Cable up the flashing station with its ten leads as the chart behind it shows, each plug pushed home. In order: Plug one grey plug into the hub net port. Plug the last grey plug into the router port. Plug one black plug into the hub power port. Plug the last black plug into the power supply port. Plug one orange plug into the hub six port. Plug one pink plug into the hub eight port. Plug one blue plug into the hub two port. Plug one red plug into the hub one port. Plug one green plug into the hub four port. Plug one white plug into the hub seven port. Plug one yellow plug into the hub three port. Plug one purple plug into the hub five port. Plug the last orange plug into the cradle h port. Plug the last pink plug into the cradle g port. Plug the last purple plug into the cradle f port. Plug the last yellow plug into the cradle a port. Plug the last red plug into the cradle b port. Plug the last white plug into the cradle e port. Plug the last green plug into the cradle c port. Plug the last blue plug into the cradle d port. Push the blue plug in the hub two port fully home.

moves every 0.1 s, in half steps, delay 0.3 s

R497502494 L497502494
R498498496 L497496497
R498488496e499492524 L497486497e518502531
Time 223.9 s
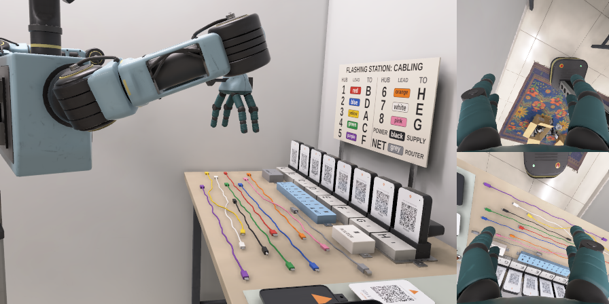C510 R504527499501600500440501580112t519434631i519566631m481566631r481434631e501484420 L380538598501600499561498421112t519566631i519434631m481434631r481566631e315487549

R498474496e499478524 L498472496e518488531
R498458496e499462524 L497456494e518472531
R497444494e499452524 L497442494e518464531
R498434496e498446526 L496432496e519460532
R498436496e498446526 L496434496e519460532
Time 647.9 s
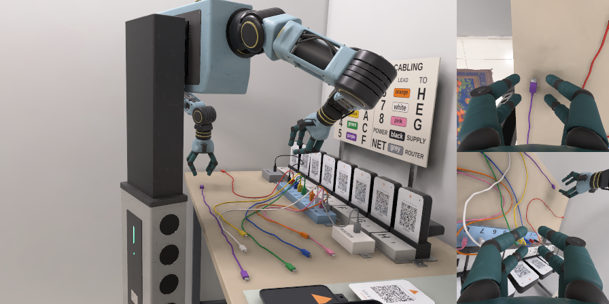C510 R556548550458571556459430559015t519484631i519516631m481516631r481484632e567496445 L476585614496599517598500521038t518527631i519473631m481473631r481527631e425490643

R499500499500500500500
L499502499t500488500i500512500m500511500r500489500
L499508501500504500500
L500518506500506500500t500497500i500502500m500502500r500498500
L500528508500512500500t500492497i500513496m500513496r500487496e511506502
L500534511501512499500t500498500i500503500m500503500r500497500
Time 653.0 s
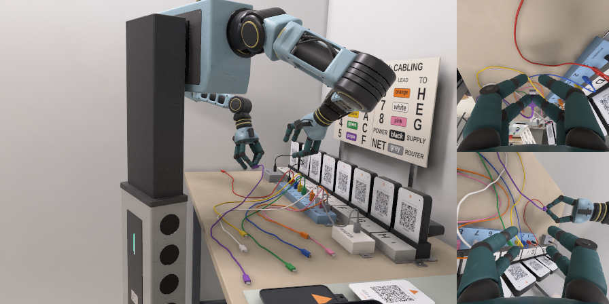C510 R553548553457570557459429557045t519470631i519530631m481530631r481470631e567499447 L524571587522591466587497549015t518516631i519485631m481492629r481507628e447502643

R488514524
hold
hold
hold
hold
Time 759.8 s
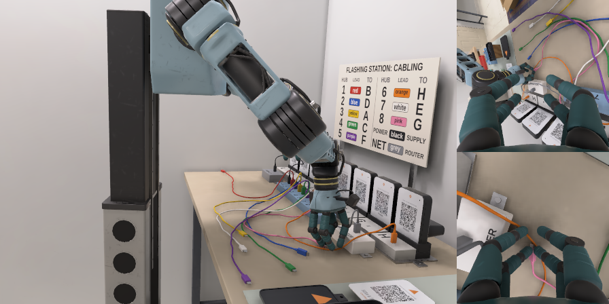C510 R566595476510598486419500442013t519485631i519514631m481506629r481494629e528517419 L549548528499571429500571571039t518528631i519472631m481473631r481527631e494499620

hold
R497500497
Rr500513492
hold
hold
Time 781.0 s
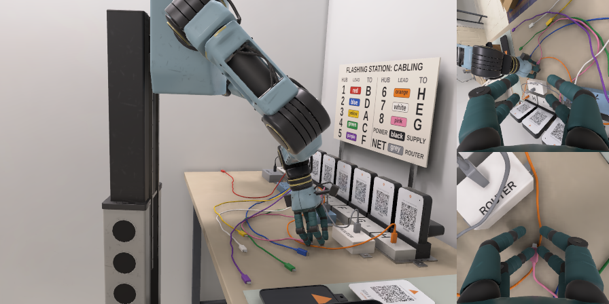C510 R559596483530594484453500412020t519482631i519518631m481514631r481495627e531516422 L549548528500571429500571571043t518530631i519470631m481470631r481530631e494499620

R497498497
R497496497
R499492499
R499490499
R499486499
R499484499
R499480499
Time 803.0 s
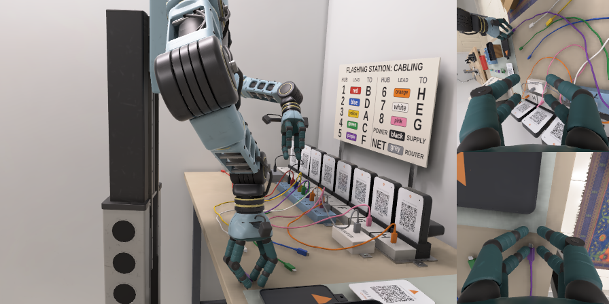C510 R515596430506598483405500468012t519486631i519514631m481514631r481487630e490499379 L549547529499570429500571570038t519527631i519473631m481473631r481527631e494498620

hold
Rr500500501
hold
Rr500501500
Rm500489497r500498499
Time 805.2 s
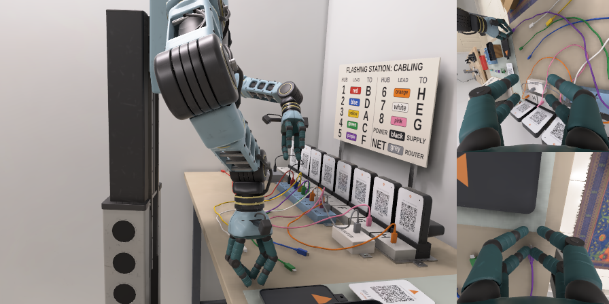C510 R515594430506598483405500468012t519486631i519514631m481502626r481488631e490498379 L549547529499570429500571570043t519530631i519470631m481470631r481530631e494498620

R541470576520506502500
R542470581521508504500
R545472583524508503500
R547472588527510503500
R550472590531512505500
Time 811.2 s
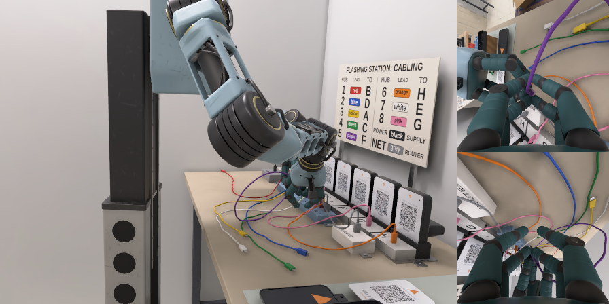C510 R550573493500582557400500500012t519486631i519514631m481504627r481490630e508517398 L548568502494570429471567569000t519503631i519493632m481495628r481503627e501522599

Lt500498498m500499500
Lt500504500i500499499m500497501r500504501
Lt500518501i500485500m500488502r500513502
Lt500527501i500475500m500482502r500520502
Lt500524500i500477500m500483501r500518501
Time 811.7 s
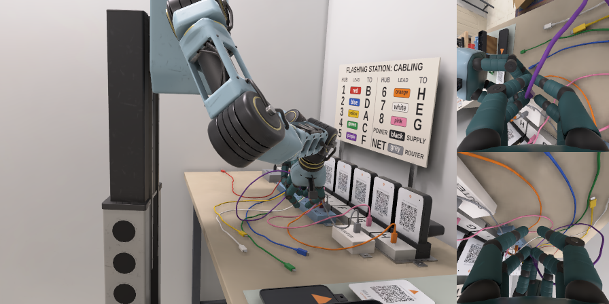C510 R550573493500582557400500501012t519486631i519514631m481503627r481490630e508518398 L548568502494570429471567569000t519505631i519492631m481488629r481510629e501522599

Lt500513499i500483500m500486500
Rr500510496 Li500487500m500490500r500505500
L500498497i500489500
Lt500499500
Lm500498500
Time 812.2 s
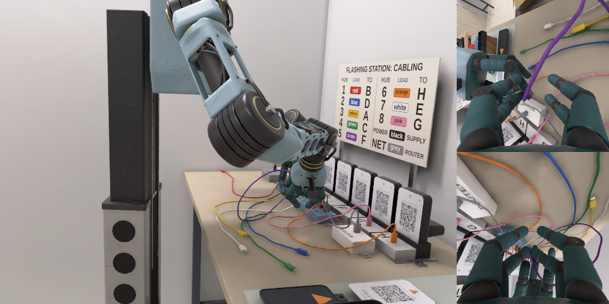C510 R550573493500582558400500501012t519486631i519514631m481502626r481489630e508517398 L547568503493570429471567569041t519532631i519475631m481472631r481529631e501522599

Li500501500m500499500
Lt500499500i500504500m500501500
Lm500502500
Lt500499500i500504500m500503500r500499500
Lt500499500
Lm500503500
Lm500503500
L497498503m500503500
L496496504i500502500m500503500
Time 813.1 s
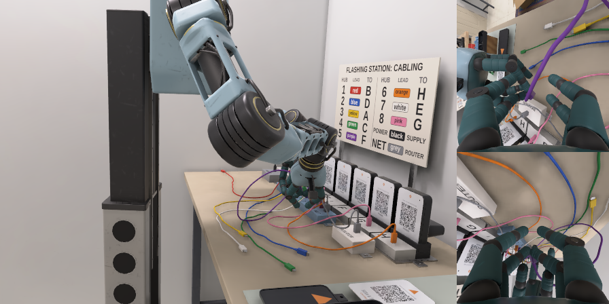C510 R550573493500582557400500501012t519486631i519514631m481502626r481489630e508518398 L548567502494570429471567569046t519531631i519469631m481468631r481530631e501522599

L495492509m500503500
L496488513501500499500
L498484517500504494500m500501500
L499480521500508489500m500499500
L499478524499512483500
L501478525499516477500
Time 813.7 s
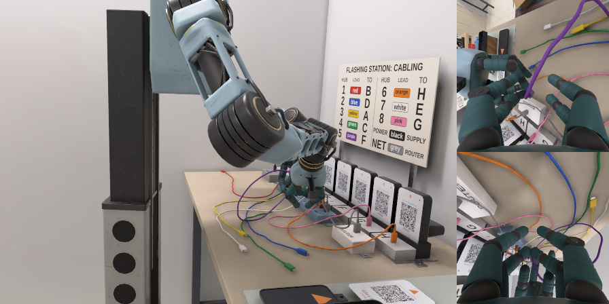C510 R550573493500582557400500501012t519486631i519514631m481502626r481489630e508518398 L547566504494570429471567569044t519530631i519470631m481471631r481530631e501521600

L501478528501518473500
L502480527499518472500
L501482523498516476500
L501486517498514482500
L499490510500508489500
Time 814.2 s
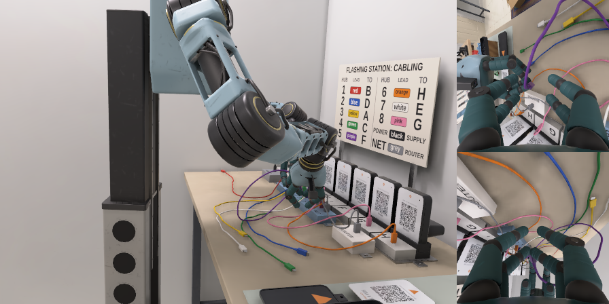C510 R550573493500582557400500501012t519486631i519514631m481502626r481489630e508518398 L548562509497571429487570571044t519530631i519470631m481470631r481530631e500518605

hold
hold
hold
R493502490496502499500 L499494507t500497500i500502500m500502500r500497500
R487508479490502496500 L498488517t500495499i500508499m500508499r500492499
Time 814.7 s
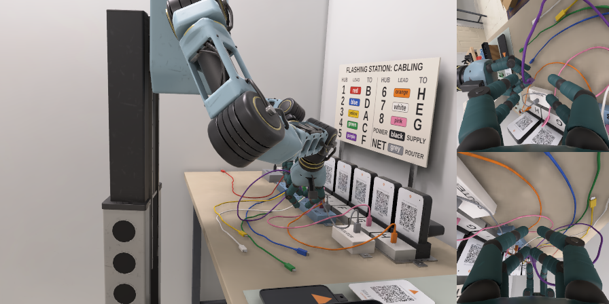C510 R550573493500582557400500501012t519486631i519514631m481502626r481489630e508518398 L548560512499571429500571571044t519530631i519470631m481470631r481530631e499514608

R476514461483504492500 L498478531t500498500i500502500m500502500r500498500
R467518447474506490500 L499470542t500493499i500510498m500511498r500490498
R460522438468508487500 L499464548t500501501i500498501m500498501r500502501
R458524433467510486500 L499460551
R457526432467510486500 L500460552500502500500m500495501r500505501
R457526432464510486500 L500462552t500501500
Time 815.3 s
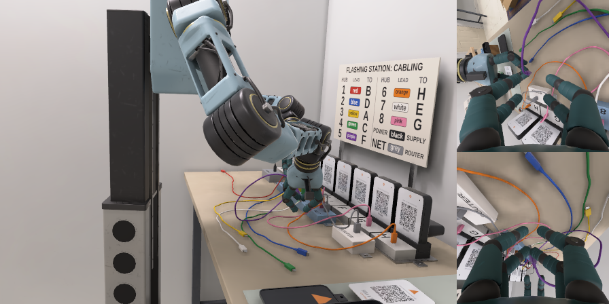C510 R547575488504586551400503502012t519486631i519514631m481502626r481489630e505516395 L548557516499571429499571571035t519526631i519475630m481475631r481525631e498511611

R453524434463512484500 L500468544
R447520434458512483500 L500476533
R441516437457512482500 L499484518
R436516437454512482500 L497492509
R436514437454514482500
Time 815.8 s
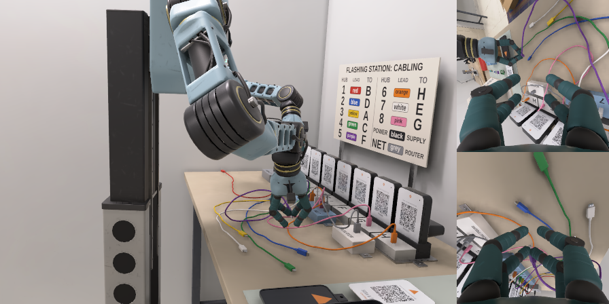C510 R539580474516595529401514507012t519486631i519514631m481502626r481489630e499513390 L549550526499571429500571571038t519527631i519473631m481473631r481527631e495501618

R436514437453514480500
R439514440454514482500
R443516441457512482500 L499500499500500497500
R456518448466510487500
R470522453476508491500
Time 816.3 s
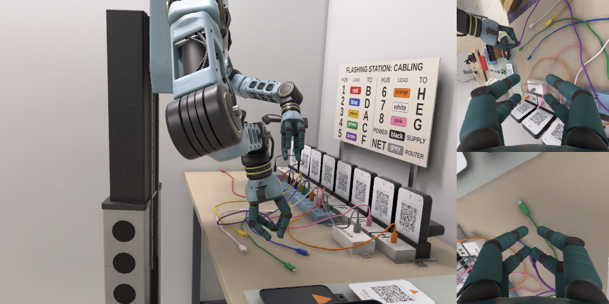C510 R527583460529596498405529509012t519486631i519514631m481502626r481489630e492515390 L549548529499571429500571571038t519527631i519473631m481473631r481528631e495498620

R486526462486504495500 L497498500500500500500
R496528466
R503530467
R505530469
R505528472
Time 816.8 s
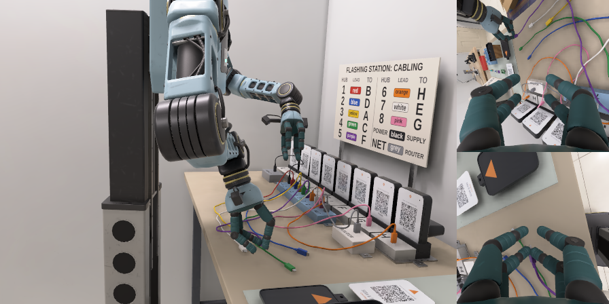C510 R520587450536590475408539508012t519486631i519514631m481502626r481489630e487517391 L549548529500571429501571571038t519527631i519473631m481473631r481528631e495498620

R503524476
R504520481
R502516486
R501512490
R500508492
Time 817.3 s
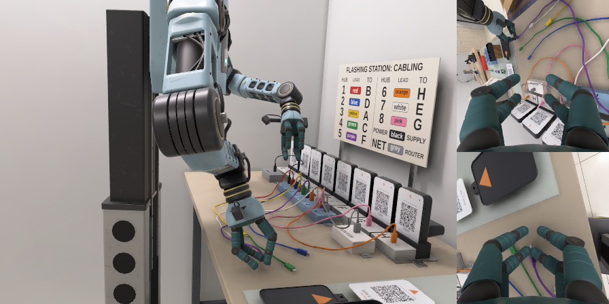C510 R521593444536589474408539507012t519486631i519514631m481502626r481489630e487515389 L549548529499571429501571571038t519527631i519473631m481473631r481528631e495498620

R498506496
hold
hold
hold
hold
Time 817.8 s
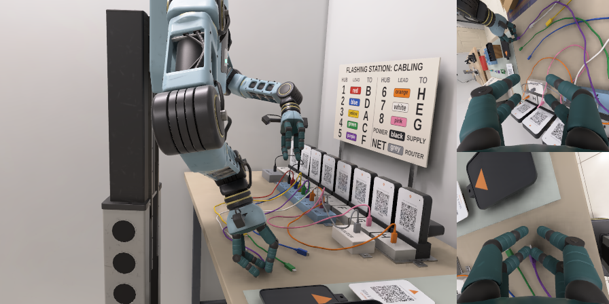C510 R521596442536589474408539507012t519486631i519514631m481502626r481489630e487514389 L549548529499571429501571571038t519527631i519473631m481473631r481528631e495498620

hold
hold
R499500499
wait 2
Rm500493496r500505498
Rm500499500r500499500
Rt500498500i500502500m500502500r500498500
Rt500495500i500505500m500504500r500496500
Rt500490500i500511500m500515502r500489500
Rt500488500i500512500m500521504r500486501
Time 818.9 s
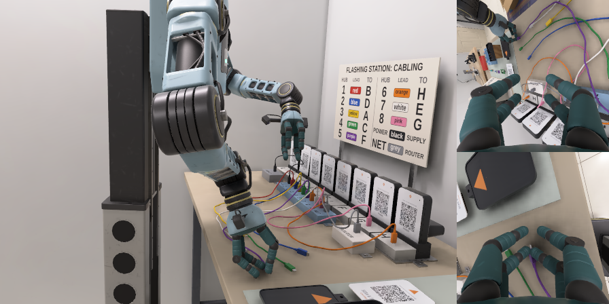C510 R521596442536589474408539507012t519486631i519514631m481503627r481488630e487514389 L549548529499571429501571571038t519527631i519473631m481473631r481528631e495498620

Rm500519504
Rt500496500
Rm500513503
Rm500515503
Rm500517503
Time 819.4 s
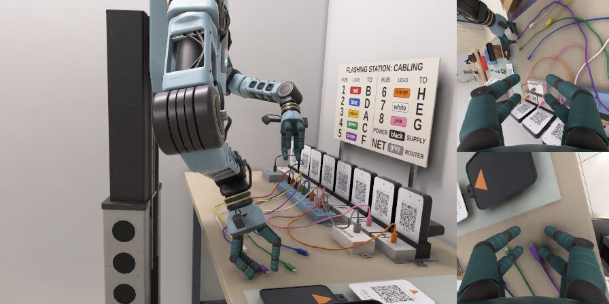C510 R521596442536589474408539508037t519473631i519526631m481517629r481475631e487514389 L549548529499571429501571571038t519527631i519473631m481473631r481528631e495498620

Rm500518503
Rm500520503
Rm500521503
R496502499m500522503
R496500499m500524503
R496496499m500524503
R496492499m500524503
R497488500497498503500m500523502
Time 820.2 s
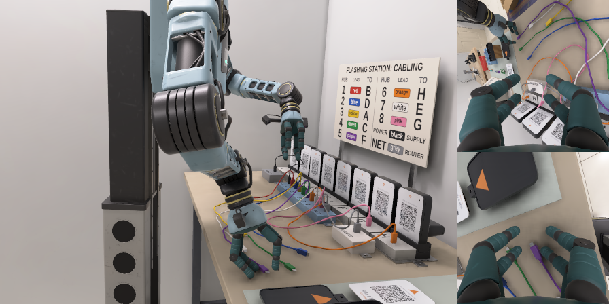C510 R522595442536589474408540508039t519473631i519527631m481521629r481473631e487513388 L549548529499571429501571571038t519527631i519473631m481473631r481528631e495498620

R500484500499494507500
R503482503499486516500
R509478505501478525500m500509500
R512476508501474531500m500493500
R513474509503470535500m500485500
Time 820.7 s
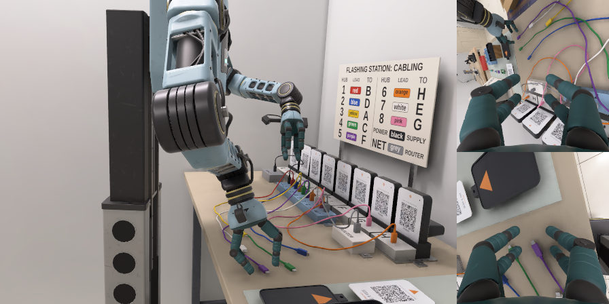C510 R521593442535590475407537506039t519473631i519527631m481540632r481473631e487513388 L549548529499571429501571571038t519527631i519473631m481473631r481528631e495498620

R513474509501470537500m500484499
R513474509503470538500m500489499
R512476508503474535500m500494499
R509482508502478530500
R504488507502484518500
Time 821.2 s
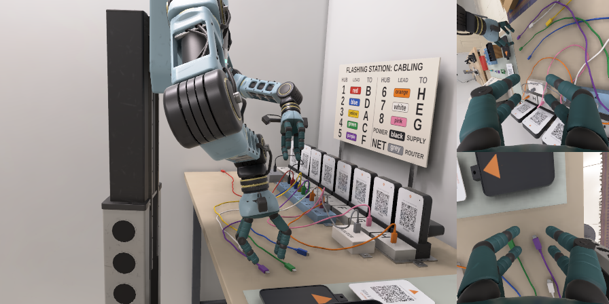C510 R524588443518596480402516488039t519473631i519527631m481532632r481473631e492509386 L549548529499571429501571571038t519527631i519473631m481473631r481528631e495498620

R502496504
R499500501
hold
R497500500499500501500
hold
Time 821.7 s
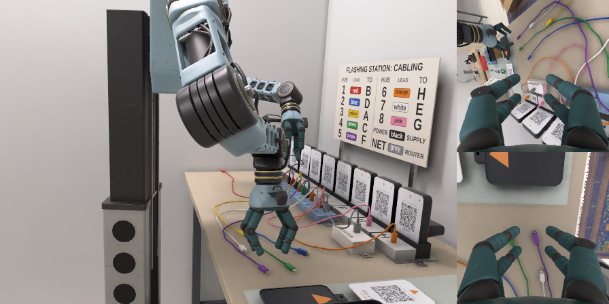C510 R525585445505598483403501476039t519473631i519527631m481528631r481473631e497508386 L549548529499571429501571571038t519527631i519473631m481473631r481528631e495498620

hold
hold
R500506497501494499500t500506500i500495500m500494500r500505500
R500510494501488499500m500489500
R500520489500476500500t500506500i500495500m500495500r500505500
R501526484501470501500t500506500i500495500m500495500r500505500
